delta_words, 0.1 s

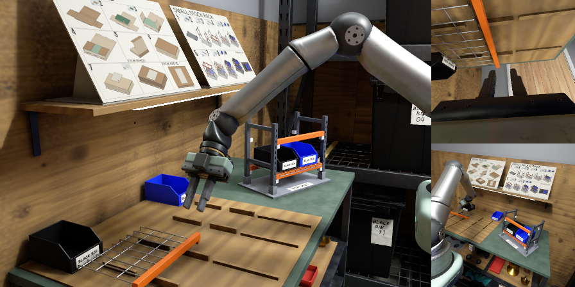R -51 332 820, -31 76 -57, 88 0 -48, 26. Base. Camera 1319, 0 22 97, 100 0 0

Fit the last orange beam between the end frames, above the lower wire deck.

R left 35 down 16 near 34 tipleft 1
